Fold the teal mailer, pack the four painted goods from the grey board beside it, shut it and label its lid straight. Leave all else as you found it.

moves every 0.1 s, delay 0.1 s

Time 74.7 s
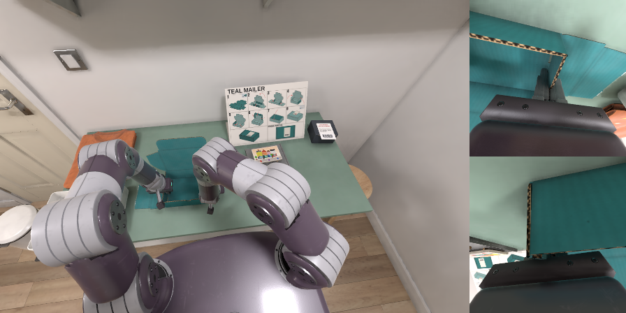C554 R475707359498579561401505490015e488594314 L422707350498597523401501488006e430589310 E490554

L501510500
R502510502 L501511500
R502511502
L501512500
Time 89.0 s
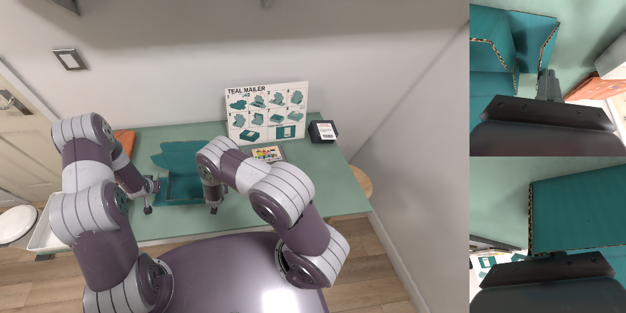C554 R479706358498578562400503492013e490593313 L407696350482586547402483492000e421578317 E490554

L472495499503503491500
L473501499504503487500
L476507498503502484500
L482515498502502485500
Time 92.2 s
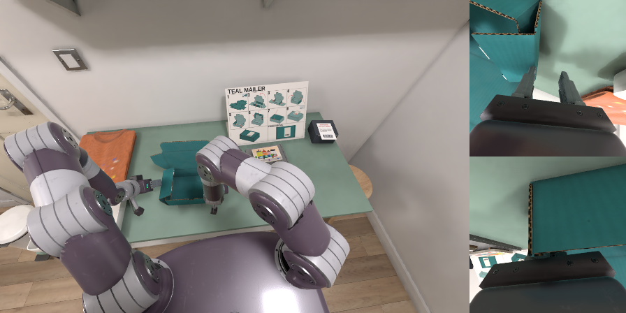C554 R479706358498578562400504492013e491593313 L412691351521579558404528496051e406577309 E490554

L519501500503500493500
L518502500502500496494
L516502501501500499500
L516502501501500501493
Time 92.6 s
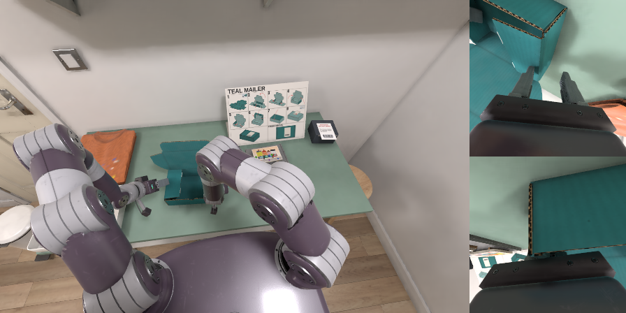C554 R479706358498579562400504492013e491593313 L420691352528574561407537496053e406580311 E490554

L516501501501500502500
L515501502501500504495
L511502502501500507500
L507503502501499511500
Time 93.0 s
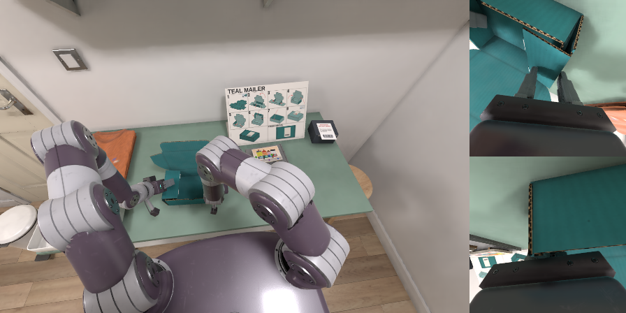C554 R479706358498579562400504492013e491593313 L426692352524574562406533497041e412581314 E490554

L504506503501499517500
L502508504500500521500
L499510505500500518500
L497512505500500513494
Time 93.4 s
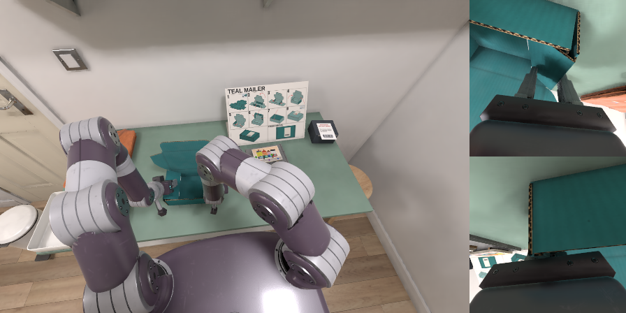C554 R479706358498579562400504492013e490593313 L427695354505577563400509497041e422581318 E490554

L496514505499500509500
L495515505500499505494
L496514504500498504500
L496512502500498505470
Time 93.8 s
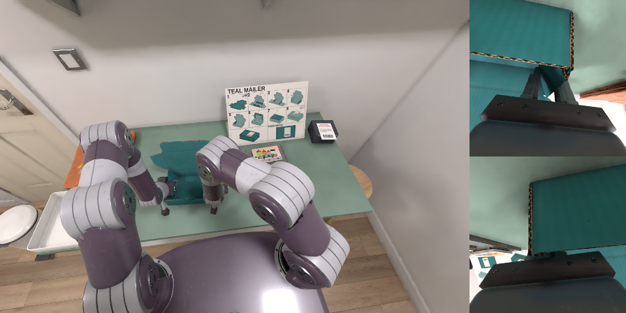C554 R479706358498579562400504492013e490593313 L426701356496577563400498496030e427587321 E490554

L496507501
L498504500
L497504500
hold
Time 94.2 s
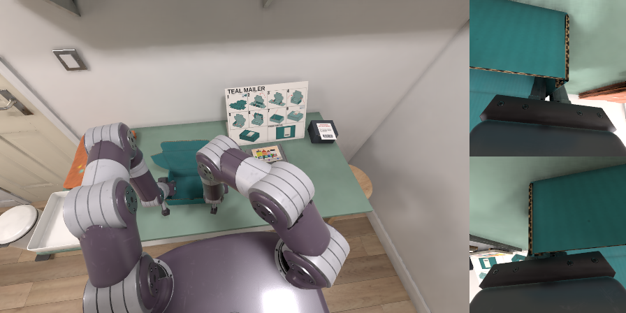C554 R479707358498579561400504492013e490593314 L425703357494577563400496495013e427589322 E490554

L496503500
L497503500
hold
hold
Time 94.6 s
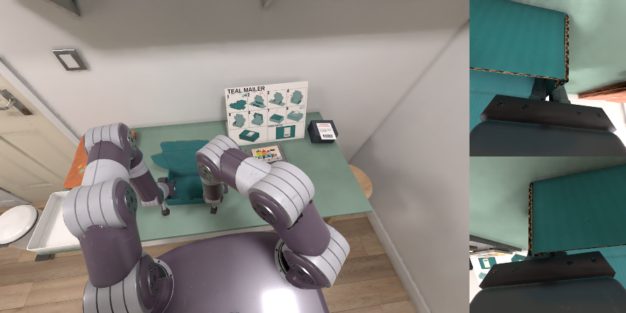C554 R479706359498579561400504492013e490593314 L424703357494577563400496495013e427590322 E490554

hold
hold
hold
hold
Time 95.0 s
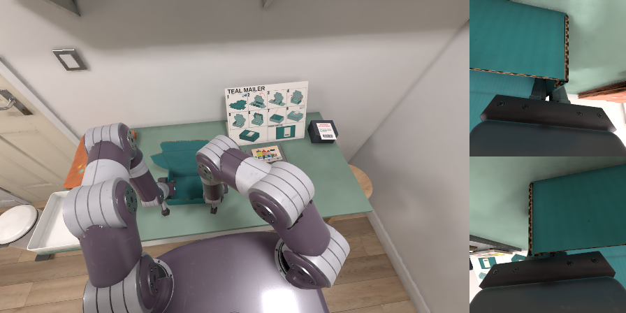C554 R479706359498579561400504492013e490593314 L424703357494577563400496495013e427590322 E490554

hold
hold
L498504500
hold
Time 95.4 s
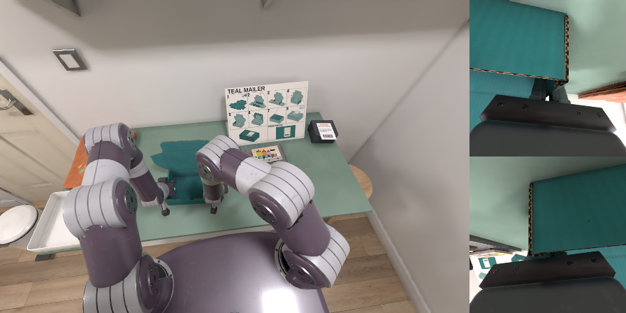C554 R479706359498579561400504492013e490593314 L424703357494577563400496495013e427590322 E490554

L498505500
L498507500
L498508500
L498509500
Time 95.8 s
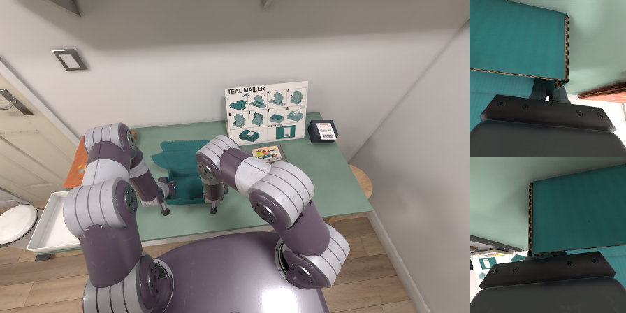C554 R479707359498580560400504492013e490593314 L424703357494578563400496495013e427590323 E490554

L498511499
L498512499
L498513499
L499515499500499502509
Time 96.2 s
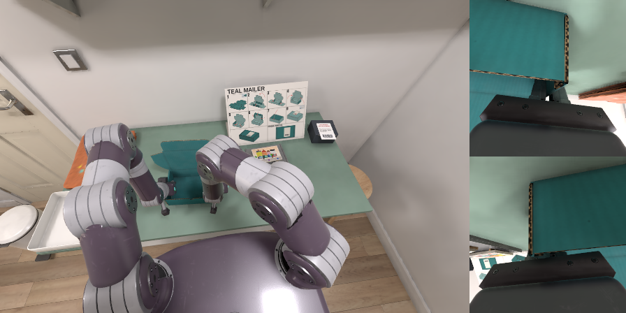C554 R478707359498580560400504492013e490593314 L424703358494578563400496495013e426590323 E490554

L499517499
L499517500
L499511500
L500511500
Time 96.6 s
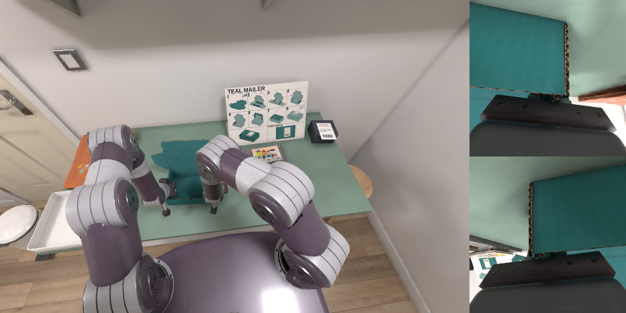C554 R479707359498580560400504492013e490593314 L424706357493579561400495495015e427592323 E490554

L500511500
hold
L500511500
L500511500503500501490
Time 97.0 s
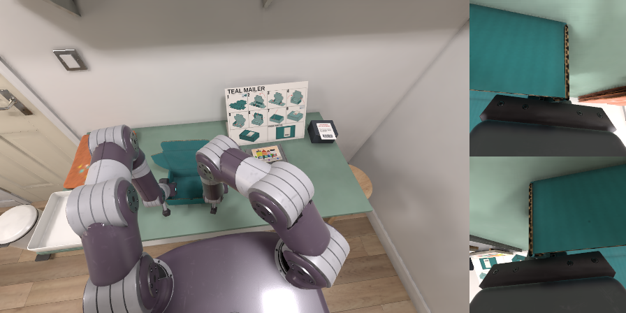C554 R479707359498580560400504493013e490593314 L424706357493579561400495495015e427592324 E490554

hold
hold
hold
hold
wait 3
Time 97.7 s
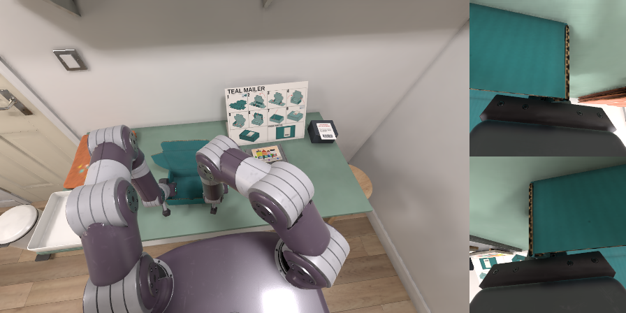C554 R479707359498580560400504492013e490593314 L424706357494579561400497495013e427592324 E490554

R501499502505499497520 L499510500502500503520
hold
R500501501
hold
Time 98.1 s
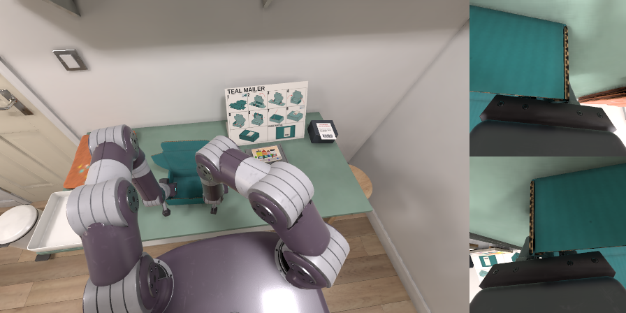C554 R479706359499578562400505492033e490593314 L424707357493580560400495495033e427592324 E490554

R500501499 L500507501
R500500498 L501503500
R500497497 L501498499
R500494495 L502493497
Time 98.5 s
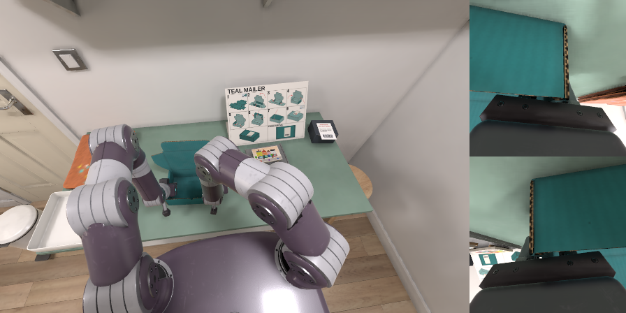C554 R479706358500578563401506491033e490593313 L424706356492580560400494495033e428592323 E490554

R501493494 L502490496
R501493495 L502489497
L501492498
R501499499
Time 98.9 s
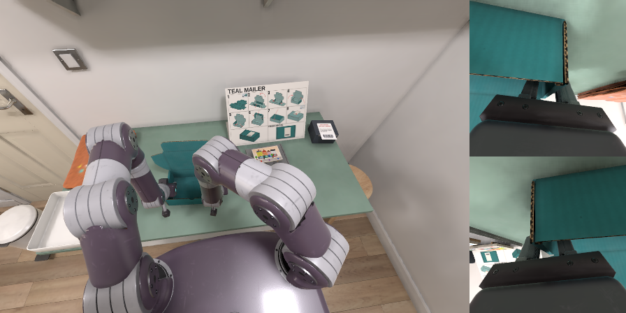C554 R479703356500577564401507492033e490591311 L425703355492578562400494495033e429589322 E490554

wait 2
L501499499
R501499499
hold
Re504502497 Le500501501
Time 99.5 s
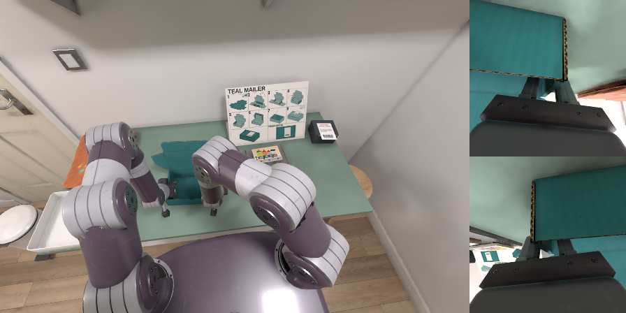C554 R479703356500577564401507492033e489591311 L425702355492578562400494495033e429589322 E490554

hold
hold
R501493495499501501500 L501495497
R501486491499501502500 L501491494500500499500
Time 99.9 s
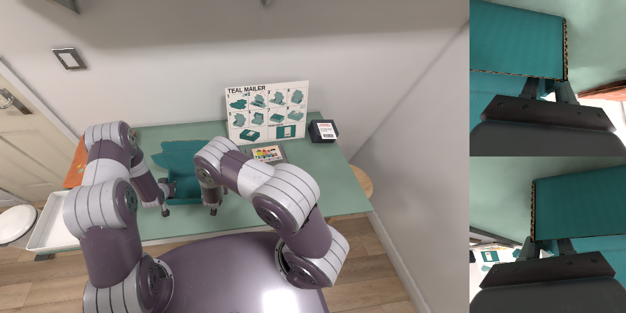C554 R479702356500577564401507492033e490590310 L425701355492578562400494495033e428588322 E490554

R502475485498502503500e518478479 L501484490499500498500e498495498
R503469481496502505500 L501478486499501497500
R507473485493497507500 L501474484498501497500
R510480493490492508500 L500476485498501498500
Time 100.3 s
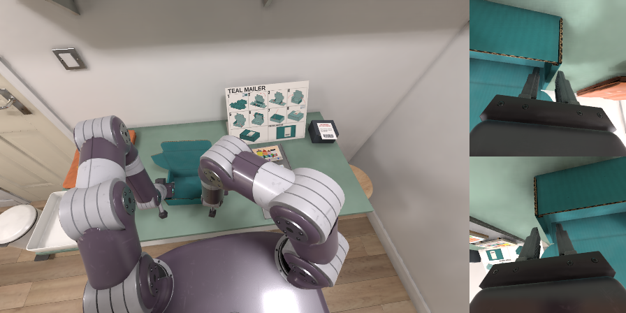C554 R480692350497579561400501494033e497580302 L425695351495578562400497495033e427581320 E490554

R512487500489489507500 L500484491497502501500
R514491503489488505500 L499491496495502503500
R515493504490488504500 L498493498495502505500
R519492505492488498500 L496492498492504508500
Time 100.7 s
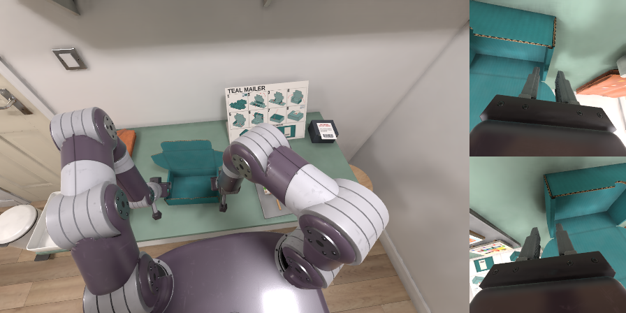C554 R484686349480586547403489479033e512572302 L424688347495582558400496498033e426572315 E490554

R523491506494487491500 L493491499488507511500
R523492507494482487500 L492491500487510510500
R524493509493476484500 L492492500487513508500
R527494509493472483500 L492493500486516507500
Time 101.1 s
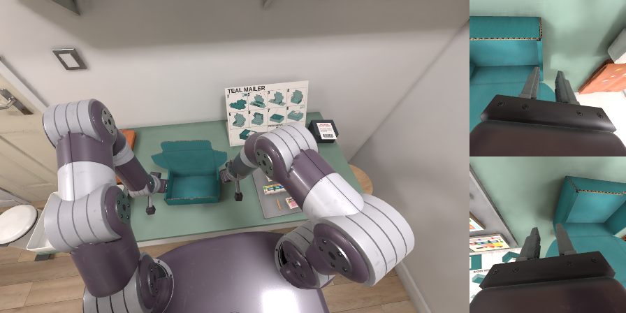C554 R493683352481593532409496459033e522570301 L422684347489588546402483510033e430565312 E490554

R528495509492469483500 L492494501486518506500
R522496507493474488500e505504510 L493495500489516504500e499497499
R514498504495482493500 L496497499493511502500
R508499502497488496500 L498498499495508501500
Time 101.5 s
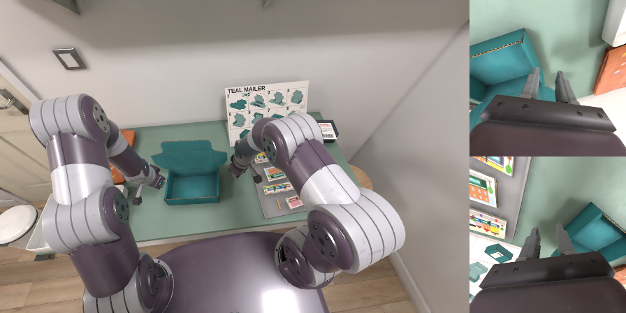C554 R504680356493598516434507425033e525569306 L418682347491595530409480537033e429561310 E490554

R507500502497490497500 L498498499496507501500
R508499503497489497500 L497498499496507501500
R508499502497489497500 L496497501496507501500
R508499502497489497500 L496497500495508501500
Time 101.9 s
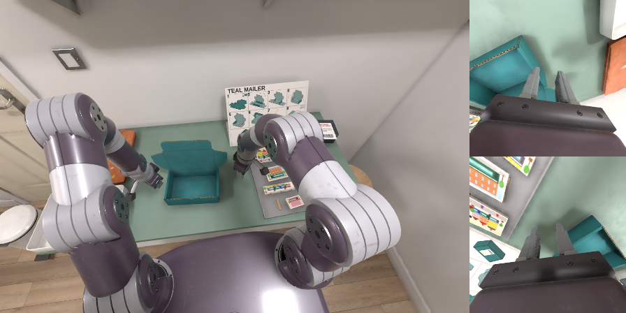C554 R508680357495599510449506414033e526570309 L417681347493597524415481549033e428561310 E490554

R510500503496487497500 L495499498494512501500
R511500504496485497500 L495499499493515500500
R513499507496485498540 L495499500492516500500
R518499518497486498540 L494499500491520500500
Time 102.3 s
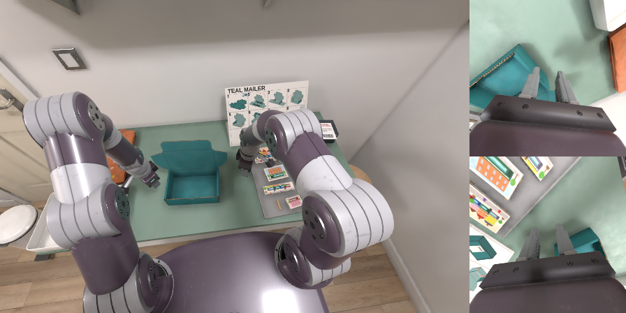C554 R512680359499600503467503405033e527571312 L415681347495599516425485565033e427561311 E490554

R524499530499486499540 L493500499490524500540
R527500538500486500525 L493500500491525499540
R529500542500486500500 L494499500493525499540
R530499543501487499500 L495499499497525499522
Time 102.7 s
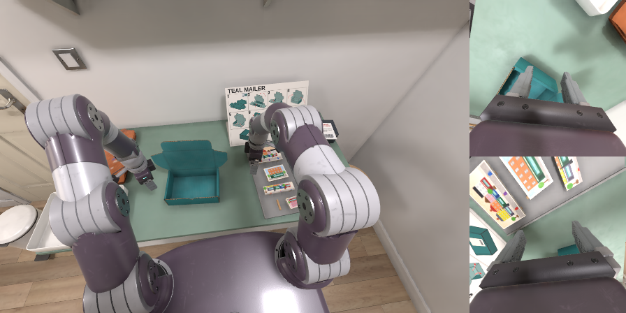C554 R521680371499600500489500401094e531576321 L412681347499600503452497588072e425563312 E490554

R531499542501487499500 L495499499499524500500
R529499540501487500500e514517528 L496499499500519500500e499502502
R526499537501488500500e513513528 L497499499500515500500e497501502
R519500527501492500500e509510521 L498499499500510500500e498501501
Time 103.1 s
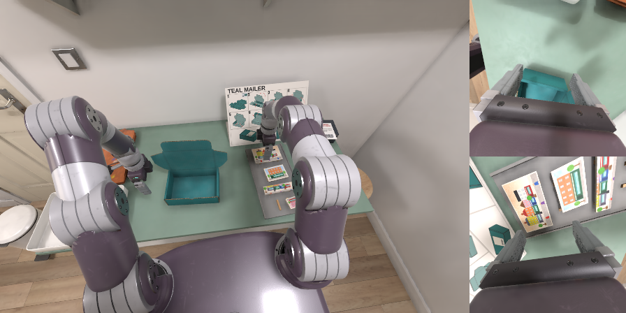C554 R534680389500600499510499401094e538584332 L410681347500600500485500599094e423565312 E490554

R511500517502495500500e505508511 L499500499500506500500
R505499508e502505505
Re500501502
L500499499
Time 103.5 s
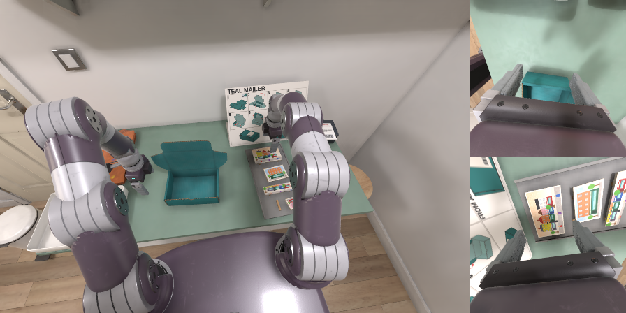C554 R540681398500600499519500402094e541588338 L409681347500600500496500600094e422565312 E490554

hold
hold
hold
R500498498
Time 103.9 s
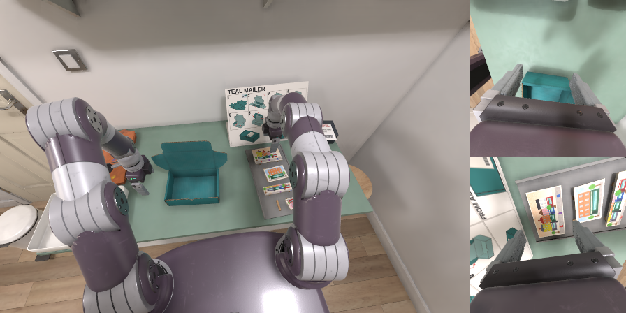C554 R540682398500600500519500402094e541588338 L409682347500600500496500600094e422566313 E490554

hold
hold
hold
R500506498501500500500
R500514498504500500500e500501502 Le501501501
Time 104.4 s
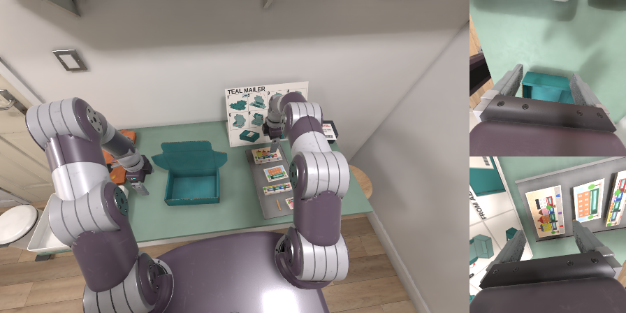C554 R540681398500600500519500402094e541588338 L409682347500600500496500600094e422566313 E490554

R500525497507500501500
R500533496509500502500
R501532497508500502500
R500526498505500501500
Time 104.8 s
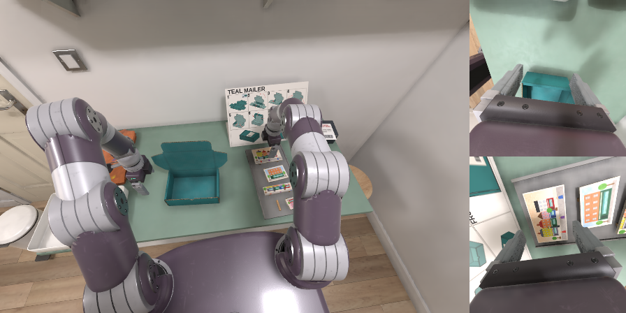C554 R540692397498600509519509402094e541590338 L409682347500600500496500600094e423566313 E490554

R500522499
R500520499
R500512502
R499505504499500500500
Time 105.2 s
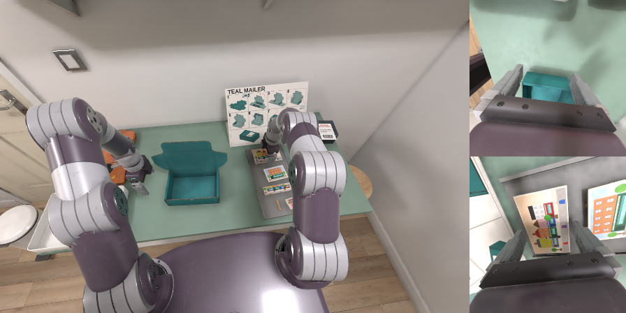C554 R540703397497599513519513403094e541597340 L409682347500600500496500600094e422566313 E490554

R499502502495500499500
R500503500493500498500
R500503500493500498500
R500502500493500499500
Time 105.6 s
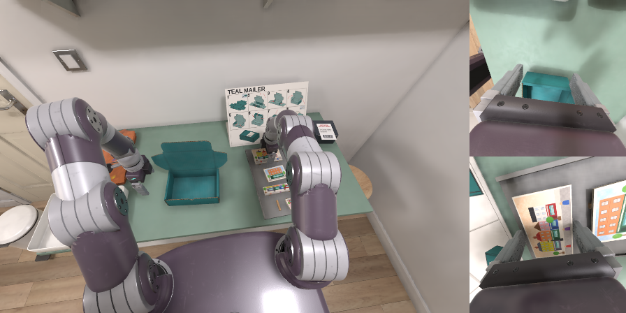C554 R540705398499600506519506402094e541602342 L409682347500600500496500600094e422566313 E490554

hold
hold
hold
R500499499500500500460
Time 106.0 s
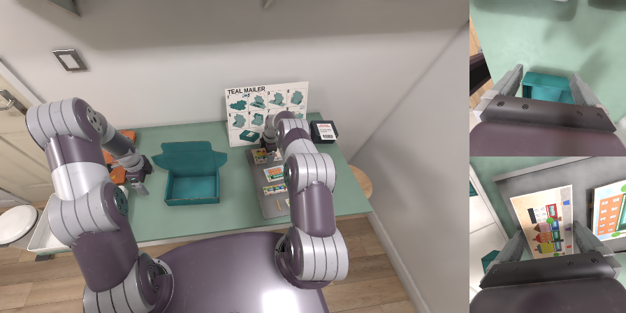C554 R540706398500600500519500402094e540606343 L409682347500600500496500600094e422566312 E490554

R500499499500500500460
R500499499500500500460
R500499499500500500490
R500498499500500500490
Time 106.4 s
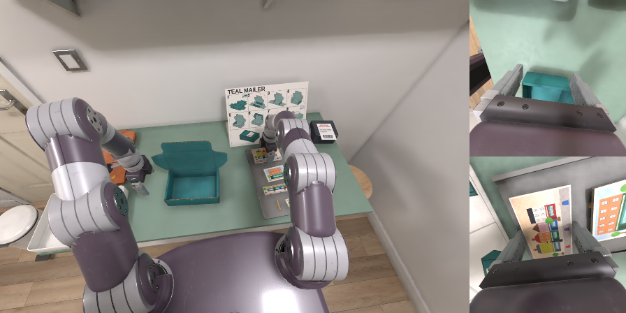C554 R540706398500600500519500402089e540606343 L409682347500600500496500600094e422566313 E490554

R500494499500500500490
R500489499
R500482499
R500476499
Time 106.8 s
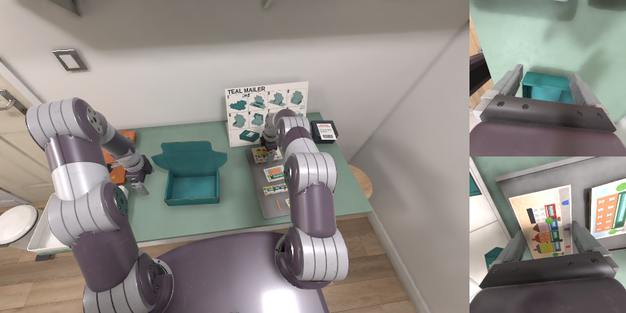C554 R540703398500600500519500402089e540604343 L409682347500600500496500600094e422566312 E490554

R500479498
R500486498
hold
hold
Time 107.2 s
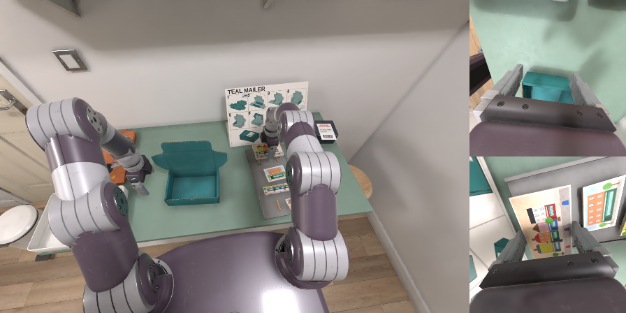C554 R540696398500600500519500402089e540598342 L409682347500600500496500600094e422566313 E490554

hold
R501498499
hold
hold
R498495493
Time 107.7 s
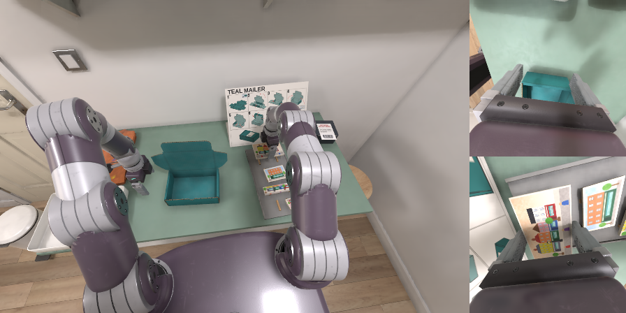C554 R540695398500600499519500402089e540597342 L409682347500600500496500600094e422566313 E490554

R495491485
R491485474
R487480463500501500500
R484480457500502500500
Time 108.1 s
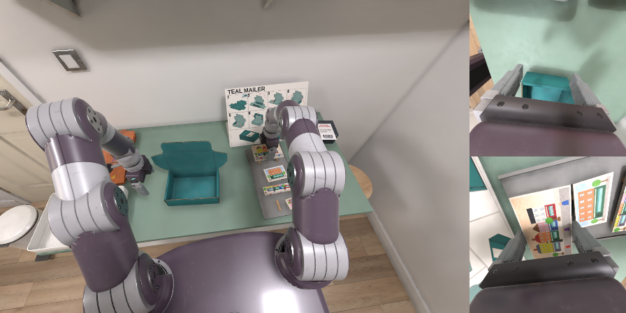C554 R538692392500600500519500402089e539590338 L409682347500600500496500600094e422566312 E490554

R482484454499502500500
R480489452498504500500
R480493453499505500500
R478496454499505500500
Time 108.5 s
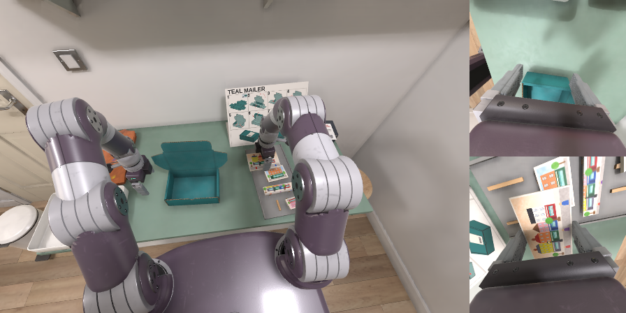C554 R530686373500600501515501401089e535575328 L409682347500600500496500600094e423566313 E490554

R474498456499505500500
R467498463499504501500
R460499472499503501500
R454500483
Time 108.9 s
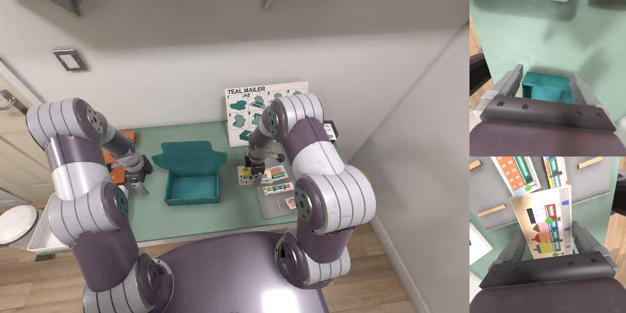C554 R518685355500600501507501400089e527568319 L409682347500600500496500600094e422566313 E490554

R450500492499501501500
R449500497
R448500498
R448500499
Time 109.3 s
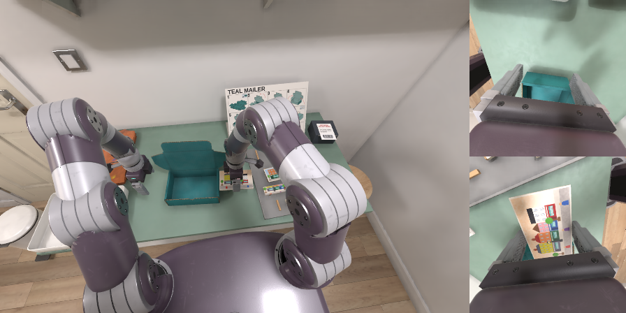C554 R497685350501600500505500400089e515569317 L410682347500600500496500600094e423566313 E490554

R448500500
R448500500
R450501500
R453508500
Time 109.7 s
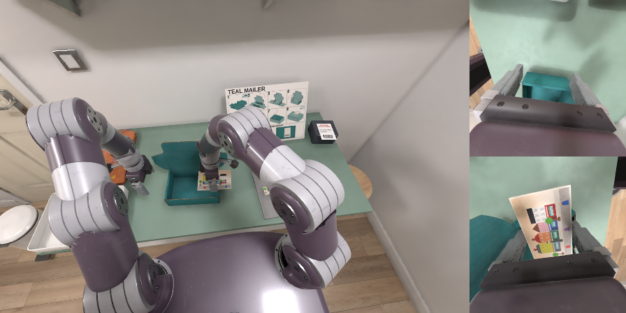C554 R474685350501600500505500400089e502575316 L410682347500600500496500600094e423566313 E490554

R458516501
R468528502
R478537503
R488537502
